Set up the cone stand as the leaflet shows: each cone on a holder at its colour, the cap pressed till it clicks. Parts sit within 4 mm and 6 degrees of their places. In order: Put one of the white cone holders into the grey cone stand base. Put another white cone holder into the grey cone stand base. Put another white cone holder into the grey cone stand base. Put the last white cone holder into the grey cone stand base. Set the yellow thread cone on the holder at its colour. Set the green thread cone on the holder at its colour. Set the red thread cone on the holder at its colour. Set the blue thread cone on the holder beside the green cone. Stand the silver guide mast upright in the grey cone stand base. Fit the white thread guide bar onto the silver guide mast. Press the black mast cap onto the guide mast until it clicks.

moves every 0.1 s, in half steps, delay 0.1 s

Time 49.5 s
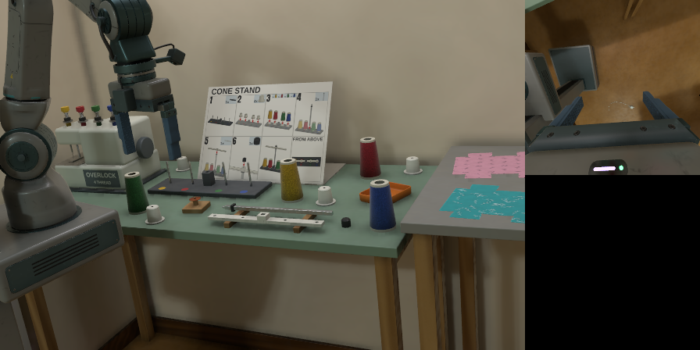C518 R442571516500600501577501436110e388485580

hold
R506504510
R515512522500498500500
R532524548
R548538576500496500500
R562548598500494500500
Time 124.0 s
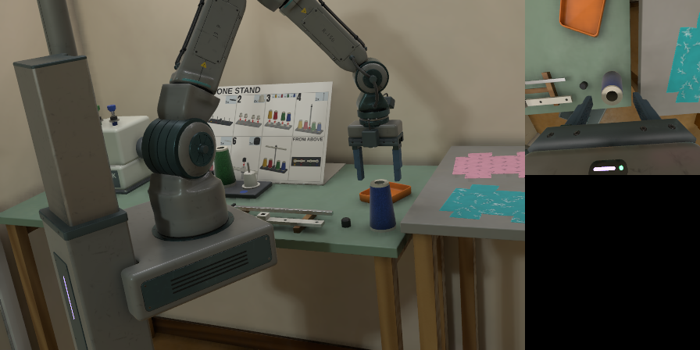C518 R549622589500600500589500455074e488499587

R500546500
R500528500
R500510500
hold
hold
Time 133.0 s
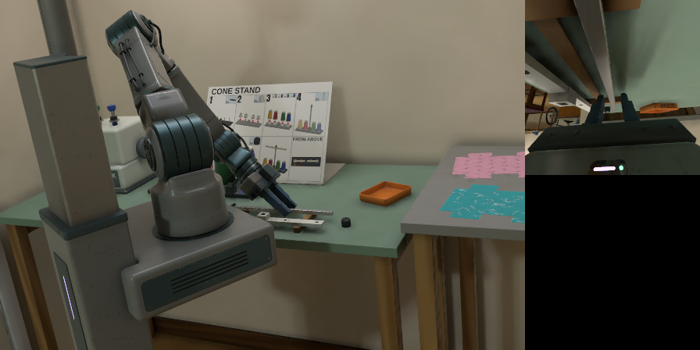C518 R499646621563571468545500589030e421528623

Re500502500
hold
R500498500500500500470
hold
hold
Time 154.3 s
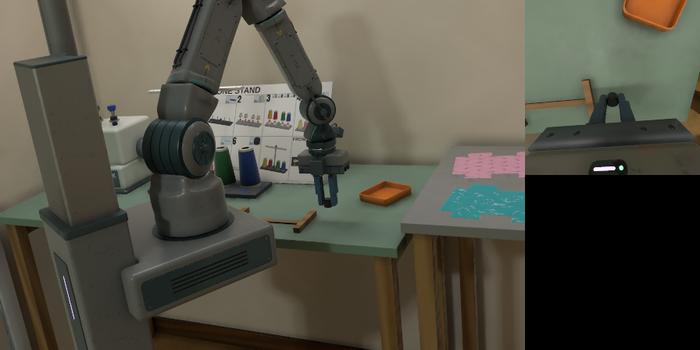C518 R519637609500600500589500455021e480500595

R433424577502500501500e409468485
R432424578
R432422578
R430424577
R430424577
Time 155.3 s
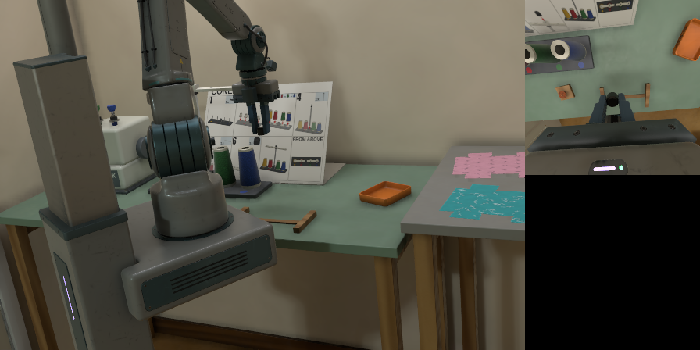C518 R484598648500600500589500455021e448489586

R431426576e471508514
R430426577
R430426577
R429430579
R428432581
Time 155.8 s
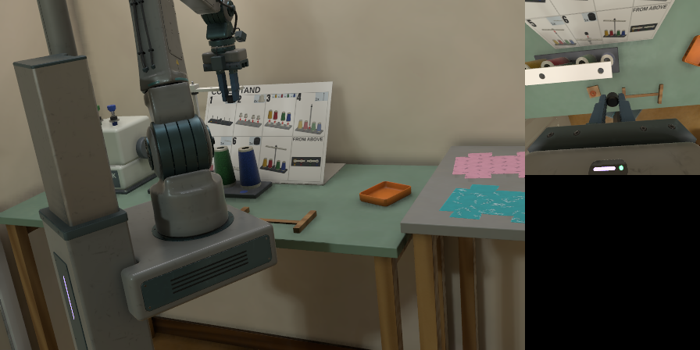C518 R467578668500600500589500455021e441492589

R426440584
R424450583
R430472577e473548563
R438494568
R457508551
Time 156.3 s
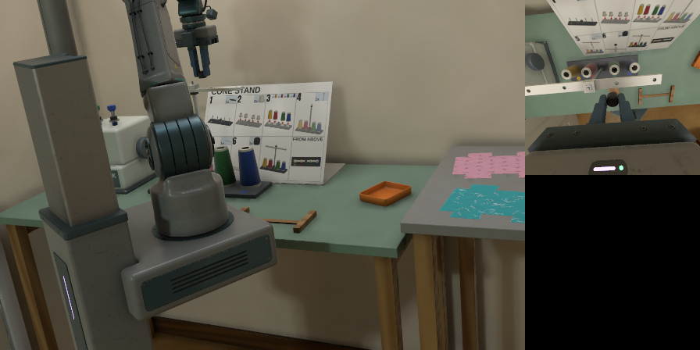C518 R448564689500600500589500455021e435500602

R475508532
R490504513
hold
hold
R500498500
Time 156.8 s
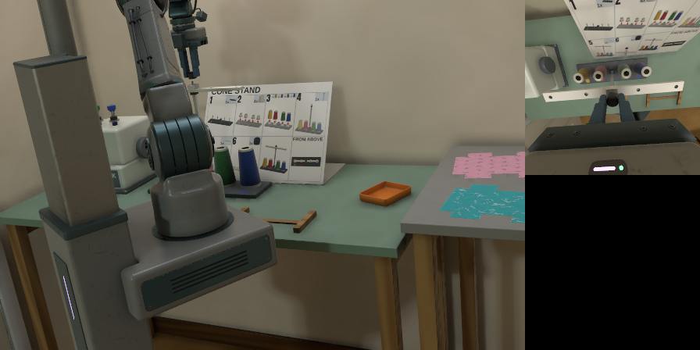C518 R442565696500600500589500455021e433506609

hold
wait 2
R500502500
R498504499
R498508499
R499510497
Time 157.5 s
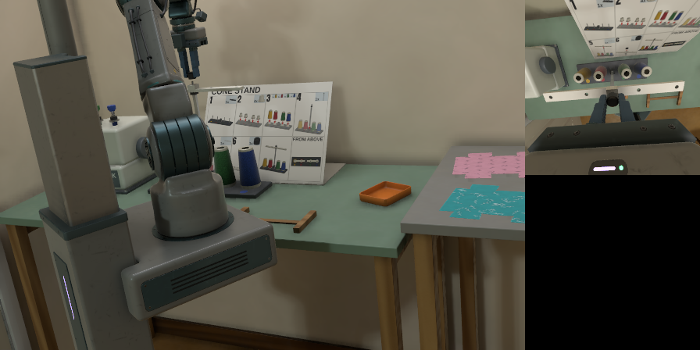C518 R442566696500600500589500455021e433506609

R501510498
R501510498
R500510500
R500512500
R500510500
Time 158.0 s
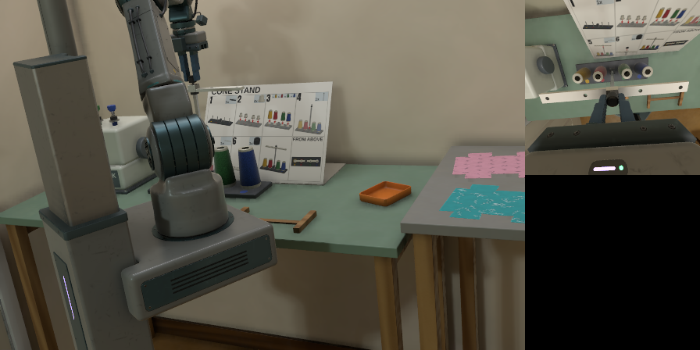C518 R442568696500600500589500455021e433506609

R500510500
R500510500
R500512500
R500514500
R500516500
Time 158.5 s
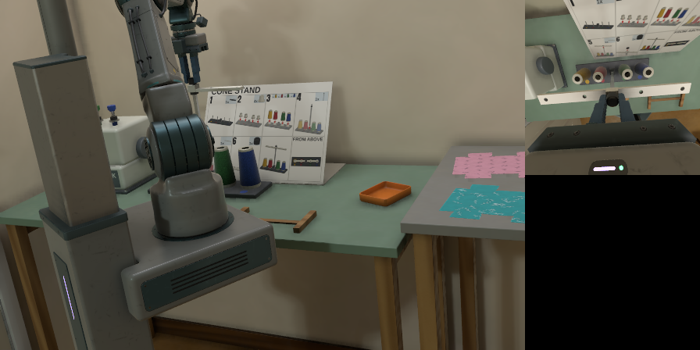C518 R442569696500600500589500455021e433506609

hold
R499500502500500500500
hold
R500500500
hold
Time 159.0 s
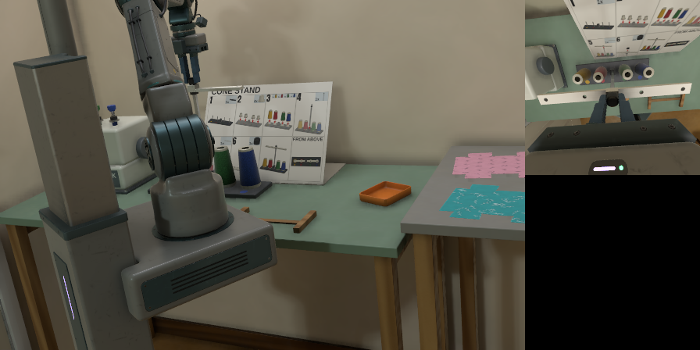C518 R441569696500600500589500455021e433507609

hold
hold
hold
R501500498500500500539
hold
hold
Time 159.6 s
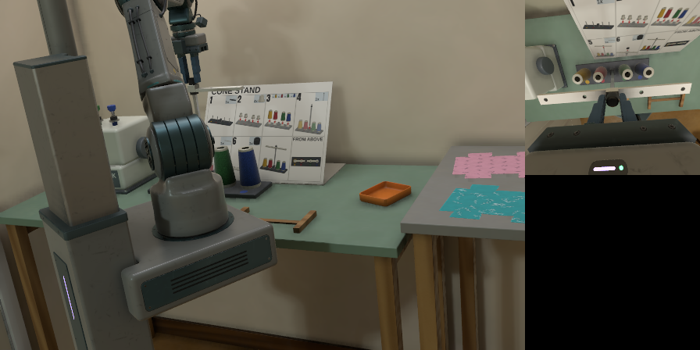C518 R441570696500600500589500455040e433506609

R500500500
R500498500
R500482500
R498460496500500500540
R490432478500500500540
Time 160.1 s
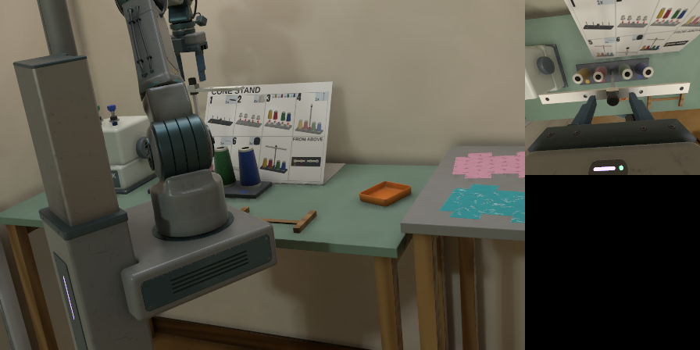C518 R441567696500600500589500455062e433506609

R478416455500500500533
R468418435
R467434433
R474456448
R484472468
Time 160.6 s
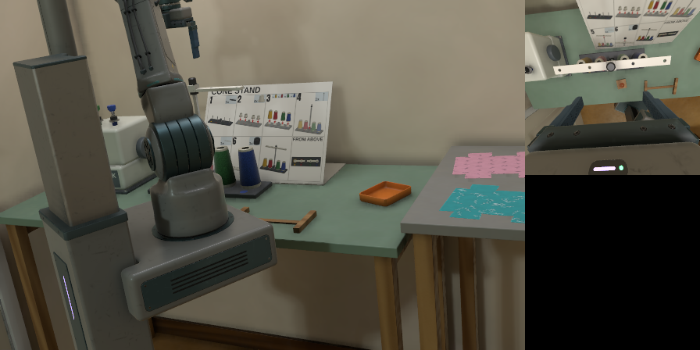C518 R435549684500600501589500455109e433497597

R493488484
hold
hold
hold
R500500500
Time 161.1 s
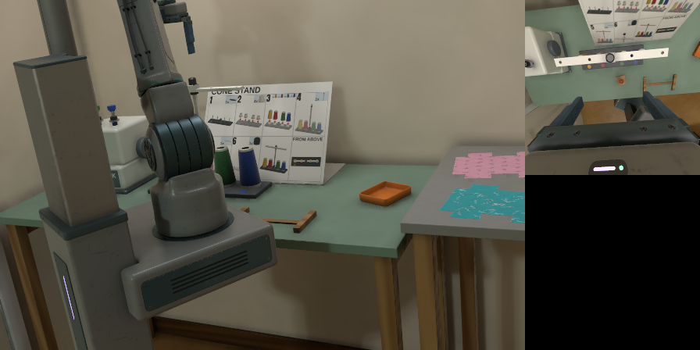C518 R434547681500600500589500455109e433495593

hold
hold
hold
hold
hold
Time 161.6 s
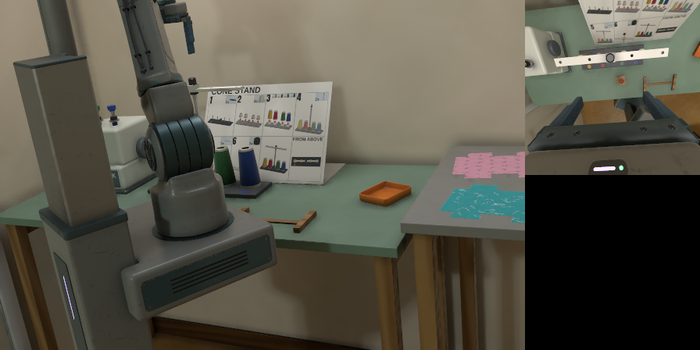C518 R434547681500600500589500455109e433495593

hold
hold
hold
hold
hold
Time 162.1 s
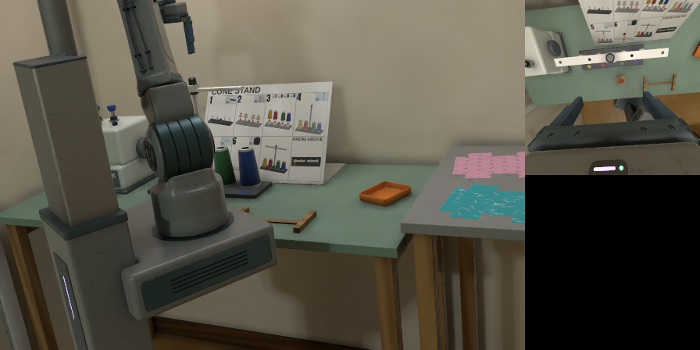C518 R434547681500600500589500455109e433495593

done
